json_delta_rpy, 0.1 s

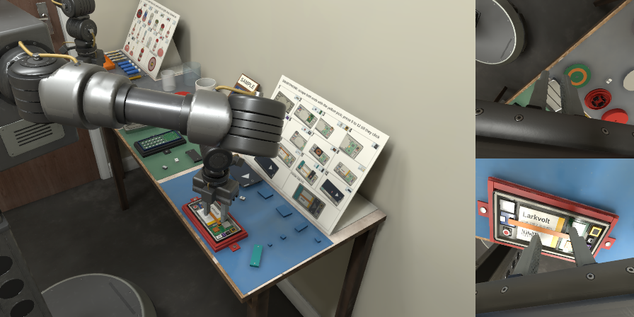R 362 -369 44, -1 4 -100, 32 -95 -4, 41. L 400 330 152, 0 0 -100, 91 42 0, 18. Base. Camera -125 -968 797, 55 58 -60, 73 -69 0

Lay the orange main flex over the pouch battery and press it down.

{"right": {"position": {"x": -0.4, "y": -2.4, "z": 0.4}, "rotation": {"roll": 0.1, "pitch": 0.1, "yaw": -6.7}, "grip": 0.41}}
